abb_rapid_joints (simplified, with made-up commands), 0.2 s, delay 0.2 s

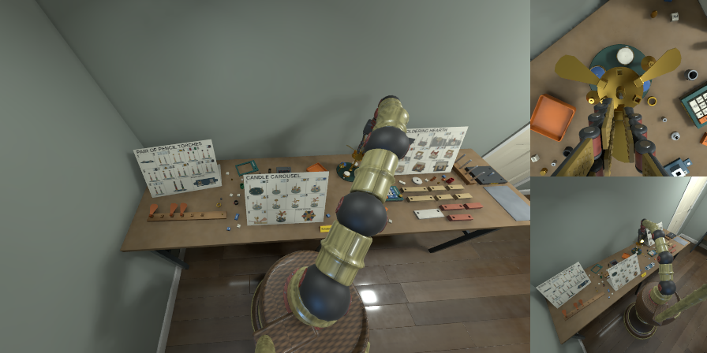R joints 51 53 10 43 0 73 -2, 538 -634 224, 0 0 -100, -77 -64 0, 11. Torso joints 273. Base. Camera 48 155 938, 57 -22 -79, -36 -93 0
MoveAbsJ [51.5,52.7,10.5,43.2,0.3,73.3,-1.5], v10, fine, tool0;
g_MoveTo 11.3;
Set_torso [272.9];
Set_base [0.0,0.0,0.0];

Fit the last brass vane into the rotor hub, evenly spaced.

MoveAbsJ [51.3,52.0,10.8,43.9,0.3,72.9,-1.4], v20, fine, tool0;
g_MoveTo 7.8;
